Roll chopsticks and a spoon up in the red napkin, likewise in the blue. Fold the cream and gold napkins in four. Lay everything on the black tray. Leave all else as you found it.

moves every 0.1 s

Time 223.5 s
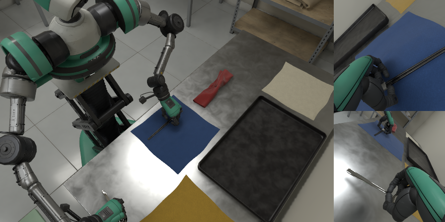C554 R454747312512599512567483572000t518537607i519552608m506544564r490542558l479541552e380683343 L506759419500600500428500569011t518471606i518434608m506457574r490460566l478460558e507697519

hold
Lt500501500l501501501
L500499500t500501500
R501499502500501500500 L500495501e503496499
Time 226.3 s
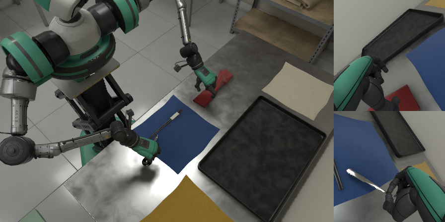C554 R484746370499600500599501483000t518537607i519552608m506544564r490542557l479541552e378689345 L550736445513599489428517567041t515492617i515415618m506457574r490460566l479461559e507656541

R512501525501511502500
R512501525501511502500
R512501526500512502500 L499499499
R512502527500512502500
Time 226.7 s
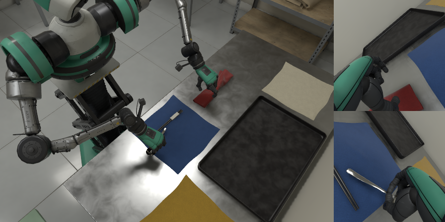C554 R489746381496600501594504466000t518537607i519552608m506544564r490542557l479541552e389695350 L550736445513599489428517567041t515492617i515415618m506457574r490460566l479461559e506656542

R512503527501511502500
R512503526501511502500
R512502527501512502500
R512503527501512502500e528508519
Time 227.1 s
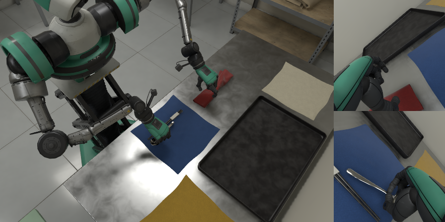C554 R494748393494600504586508450000t518537607i519552608m506544564r490542557l479541552e400700358 L550736445513599489428517567041t515492617i515415618m506457574r490460566l479461559e506656542

R513503528501511502500
R513502527501512502500
R511503526501511501500
R507502517501507501500
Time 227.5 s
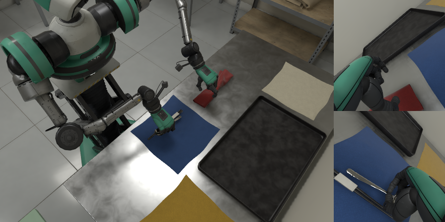C554 R499749405492599507577510437000t518537607i519552608m506544564r490542557l479541552e412704368 L550736445513599489428517567041t515492617i515415618m506457574r490460566l479461559e506656542

hold
R500499500500500500500
hold
hold
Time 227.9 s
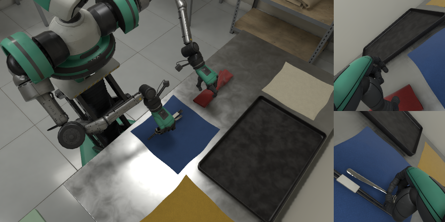C554 R499749405492599507576511436000t518537607i519552608m506544564r490542557l479541552e413704369 L550736445513599489428517567041t515492617i515415618m506457574r490460566l479461559e506656542

R500503500
R500507500
R500508500
R500507499
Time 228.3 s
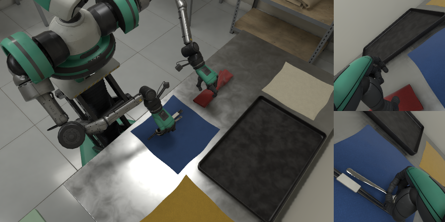C554 R500752405492599507576511436000t518537607i519552608m506544564r490542557l479541552e413705370 L550736445513599489428517567041t515492617i515415618m506457574r490460566l479461559e506656542

R500507500
R500506500
R500505500
R500504500
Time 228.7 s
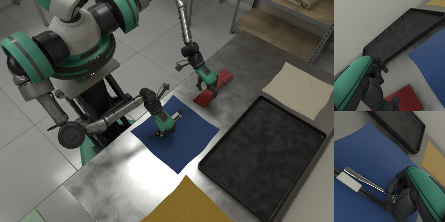C554 R500754405492599507577511436000t518537607i519552608m506544564r490542557l479541552e412705370 L550736445513599489428517567041t515492617i515415618m506457574r490460566l479461559e506656542

R500503500
R500502500t500504497i500498499
Rt500501499i500499500
Rt500499500i500501500
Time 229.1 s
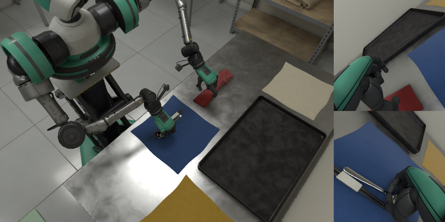C554 R500755405492599507576511436000t518537607i519552608m506544564r490542557l479541552e412706370 L550736445513599489428517567041t515492617i515415618m506457574r490460566l479461559e506656542

Rt500499500
Rt500498500i500502500
Rt500497500i500503500
Rt500498500i499504500m500500502r500500501l500499501
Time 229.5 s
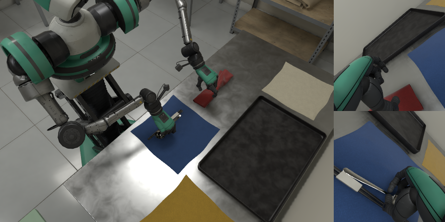C554 R500755405492599507576511436000t518534607i519555608m506544564r490542558l479541552e412706370 L550736445513599489428517567041t515492617i515415618m506457574r490460566l479461559e506656542

Rt500501500m500499505r500499504l500498503
Rt499500500i499504500m500500506
Rm500498504r500500504l501498503
Rt500499500m500499503r500501503l501499503
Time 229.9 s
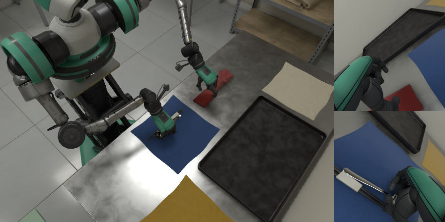C554 R500755405492599507576511436002t517535607i518559608m506543570r490541562l479539556e412706370 L550736445513599489428517567041t515492617i515415618m506457574r490460566l479461559e506656542

Rm500500502r500500502
Rt501498500i500502500m500500502r500500502l500500502
Rt500497500i500503499m500500502
Rt500498500m500501502r500500502
Rr500499501l500501501
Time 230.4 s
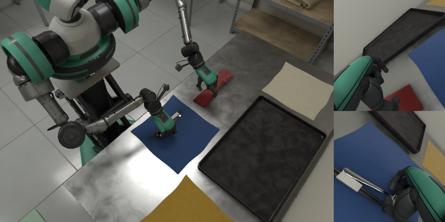C554 R500755405492599507576511436006t518532607i518562608m507543574r490541565l479538559e412706370 L550736445513599489428517567041t515492617i515415618m506457574r490460566l479461559e506656542

Rt500497500i500503500r500499501
hold
hold
hold
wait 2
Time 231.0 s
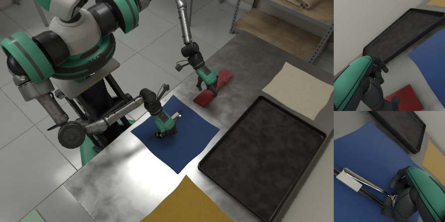C554 R500755405492599507576511436010t518529606i518565608m507544574r490540566l478539560e412706370 L550736445513599489428517567041t515492617i515415618m506457574r490460566l479461559e506656542

R499493500
R499486500i499501500
R500484500e503493496
R500485500t500499500
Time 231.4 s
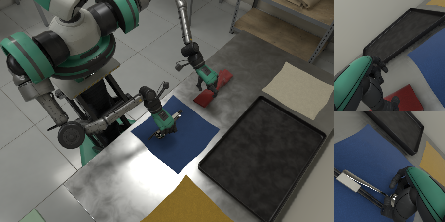C554 R500751405492599507577510436011t518529606i517566608m507544574r490540566l478539560e413704369 L550736445513599489428517567041t515492617i515415618m506457574r490460566l479461559e506656542

R500486500
R500487500t500497500i500502500
R500487499500500499500t499497500
R500488498499500499500i500502500
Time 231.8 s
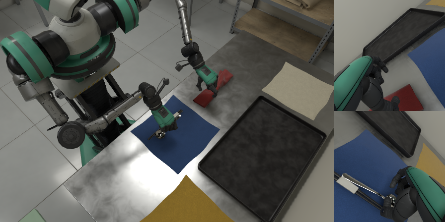C554 R500745405492599507577510436014t518526606i517567608m507544574r490540566l478539560e413703368 L550736445513599489428517567041t515492617i515415618m506457574r490460566l479461559e506656542

R501489496498501498500t499497500i499503500
R502489494497501496500
R502490491495501495500t500496500i500504500
R502491490494501494500i500502500
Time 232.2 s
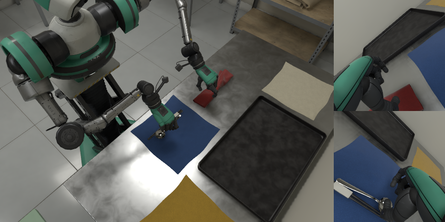C554 R500740402498600502576503435019t517523606i517571608m507544574r490540566l478539560e413701367 L550736445513599489428517567041t515492617i515415618m506457574r490460566l479461559e506656542

R502491489494502493500t499495500i499505500
R502491488494502493500t499498500i499502500
R502492487493502492500t499495501i499505500
R502494487493502492500
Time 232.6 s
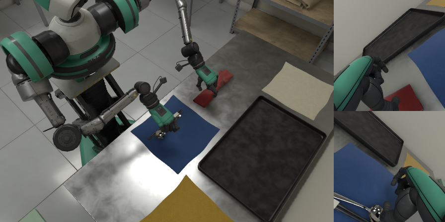C554 R502737396509599492574488434025t516519607i516575608m507544574r490540566l478539560e411701364 L550736445513599489428517567041t515492617i515415618m506457574r490460566l479461559e506656542

R502496492496501495500t500497500
Re501497497
hold
hold
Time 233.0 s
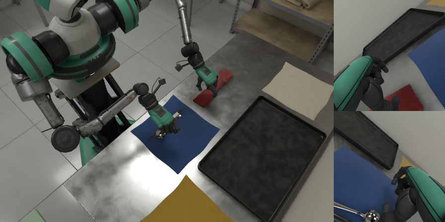C554 R503736394513599489573483433030t516516607i516578608m507544574r490540566l478539560e411700363 L550736445513599489428517567041t515492617i515415618m506457574r490460566l479461559e506656542

hold
Lt500502502i500497503m500500505r500500501
Lt502508505i502490506m499497521r500502512l500501504
Lt501514506i504485506m498475542r498488541l501499526
Lt499516504i505488504m498451543r496461553l497476546
